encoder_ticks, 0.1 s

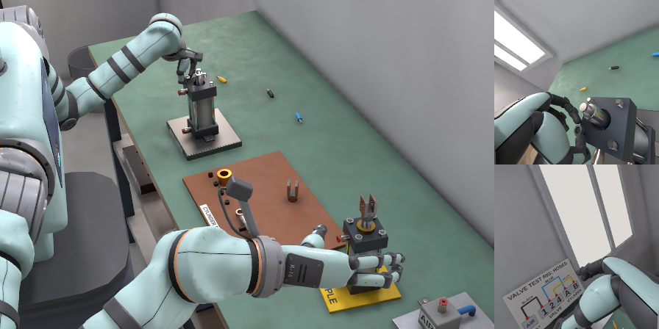R joints -26 77 43 129 70 -52 124, 410 -418 491, 72 57 -39, 63 -77 4, 81, tips 13 -10 103, 18 89 104, 3 90 105. L joints 2 28 23 108 37 -115 83, 359 536 165, 0 0 -100, -43 -90 0, 8, tips 12 -24 91, 19 -52 92, 5 -38 58. Torso joints 426. Base. Camera 161 -938 1066, 18 76 -62, 97 -25 -3
1754,2927,2533,3520,2842,1458,3458,81,13,-10,103,18,89,104,3,90,105,2076,2362,2307,3278,2474,738,2994,8,12,-24,91,19,-52,92,5,-38,58,426,0,0,2048

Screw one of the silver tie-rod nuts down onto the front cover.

1754,2927,2533,3520,2842,1458,3458,81,13,-10,103,18,89,104,3,90,105,2076,2362,2307,3278,2474,738,2994,6,16,-26,90,15,-49,91,5,-38,57,426,0,0,2048
